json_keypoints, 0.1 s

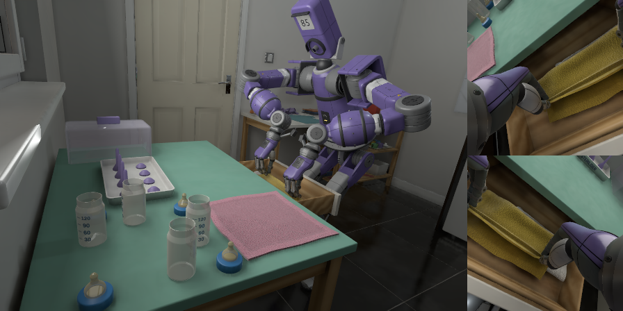R 417 94 733, -28 0 -96, 96 2 -28, 0, tips 15 42 123, 16 58 126, 4 57 126, -13 50 122. L 425 285 727, -28 0 -96, -96 -1 28, 0, tips 15 -42 123, 16 -59 126, 4 -56 125, -12 -50 122. Base. Camera 1076 985 1142, -46 -84 -30, -89 46 7
{"right": {"points": [450.8, 93.6, 848.4, 407.6, 93.4, 736.0, 427.0, 93.7, 730.4], "thumb": [15.5, 42.2, 123.5], "index": [16.3, 58.2, 125.9], "middle": [4.0, 56.6, 125.8], "ring": [-12.6, 50.0, 121.7]}, "left": {"points": [458.4, 285.5, 841.8, 415.3, 285.0, 729.4, 434.8, 285.3, 723.7], "thumb": [14.8, -42.2, 123.1], "index": [16.3, -58.9, 125.7], "middle": [4.5, -56.1, 125.5], "ring": [-12.4, -50.4, 121.6]}, "base": [0.0, 0.0, 0.000]}

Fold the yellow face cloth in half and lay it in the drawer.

{"right": {"points": [449.7, 93.6, 848.5, 406.7, 93.4, 736.1, 425.9, 93.7, 730.5], "thumb": [18.5, 67.2, 110.4], "index": [19.6, 38.7, 117.8], "middle": [4.8, 46.2, 120.5]}, "left": {"points": [457.3, 285.4, 841.9, 414.4, 284.9, 729.4, 433.6, 285.2, 723.8], "thumb": [18.9, -67.2, 111.1], "index": [19.3, -38.1, 117.1], "middle": [4.7, -47.3, 121.0], "ring": [-12.4, -51.4, 121.6]}, "base": [0.2, 0.0, 0.000]}
